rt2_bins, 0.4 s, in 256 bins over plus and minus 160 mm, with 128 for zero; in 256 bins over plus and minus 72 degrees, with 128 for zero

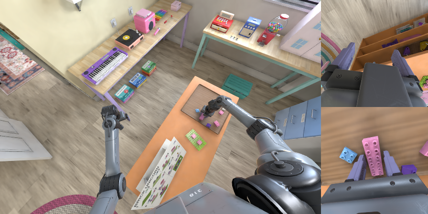R 365 -513 804, 1 0 -100, -85 -53 0, 45. L 529 155 959, 0 0 -100, 0 -100 0, 94. Base. Camera 215 -23 1732, 37 -16 -92, -39 -92 0

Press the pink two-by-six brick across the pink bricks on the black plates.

0 128 128 128 128 129 127 242 128 128 128 128 128 128 0 128 128 128
